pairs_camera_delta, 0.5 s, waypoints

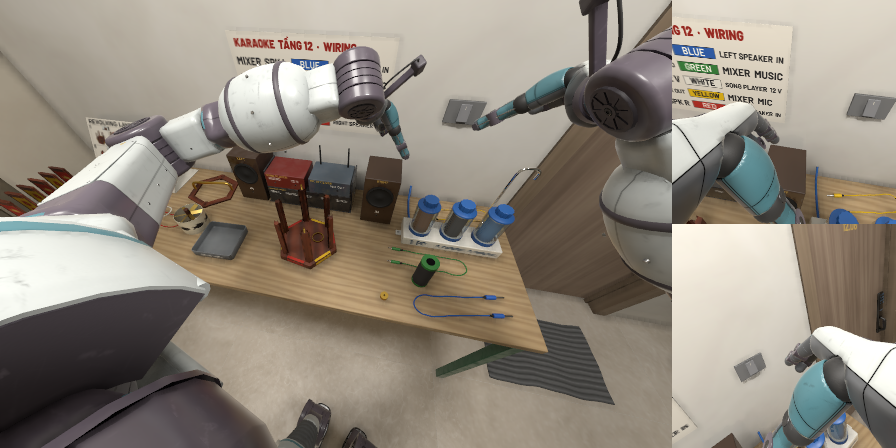R 337 -217 431, -26 -9 96, 89 -41 20, 119, tips 21 -13 152, 30 130 154, 6 130 155. L 155 -231 602, 55 45 70, 20 75 -64, 85, tips 21 14 152, 22 -129 153, 8 -54 93. Base. Head 28 50. Camera 736, 0 -65 -76

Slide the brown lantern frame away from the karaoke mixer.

R: position x=+121 y=+110 z=+60 rotation rx=-14.3 ry=+3.1 rz=+4.8 thumb thumb_x=+0 thumb_y=+0 thumb_z=+0 index index_x=+0 index_y=+0 index_z=+0 | L: position x=+0 y=-1 z=-1 rotation rx=+0.1 ry=+0.0 rz=+0.0 thumb thumb_x=+0 thumb_y=+0 thumb_z=+0 index index_x=+1 index_y=+0 index_z=+0 middle middle_x=+0 middle_y=+0 middle_z=+0
